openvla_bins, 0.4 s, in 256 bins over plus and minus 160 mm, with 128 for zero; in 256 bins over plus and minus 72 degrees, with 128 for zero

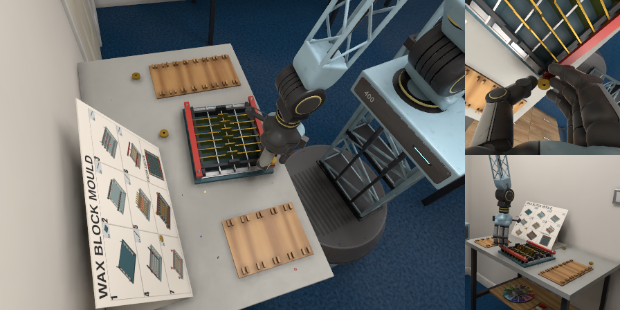R 106 7 871, -11 50 86, 55 -68 47, 22, tips 0 -22 176, 30 19 178, 0 23 179, -30 20 178. Camera 1610, 11 -50 -86

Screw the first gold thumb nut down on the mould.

128 128 128 128 128 128 46 128 122 128 128 135 128 128 133 127 128 134 128
